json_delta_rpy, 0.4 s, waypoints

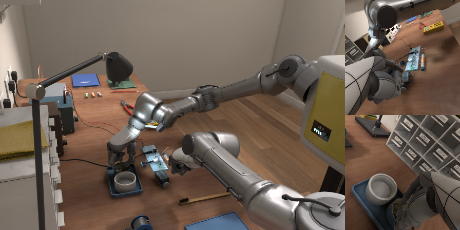R 654 -333 36, 0 0 -100, 97 25 0, 3, tips 17 37 122, 19 65 124, 7 47 80, -11 44 72. L 490 -186 72, -7 -16 -98, -51 86 -10, 0, tips 27 -85 102, 31 -118 131, 6 -43 69, -11 -40 63. Camera 831 473 652, -36 -82 -44, -93 37 7

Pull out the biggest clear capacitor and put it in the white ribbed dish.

{"right": {"position": {"x": 0.5, "y": 0.1, "z": 65.2}, "thumb": {"thumb_x": 0.3, "thumb_y": -0.1, "thumb_z": 0.0}, "index": {"index_x": -0.1, "index_y": -0.4, "index_z": 0.2}, "middle": {"middle_x": -0.1, "middle_y": 0.1, "middle_z": 0.2}, "ring": {"ring_x": 0.0, "ring_y": 0.0, "ring_z": 0.1}}, "left": {"position": {"x": -0.1, "y": 0.0, "z": 0.0}, "thumb": {"thumb_x": 0.3, "thumb_y": -0.4, "thumb_z": 0.3}, "index": {"index_x": -0.1, "index_y": -0.1, "index_z": 0.0}, "middle": {"middle_x": 0.5, "middle_y": 0.7, "middle_z": -0.3}, "ring": {"ring_x": -0.5, "ring_y": -0.6, "ring_z": 0.1}}}
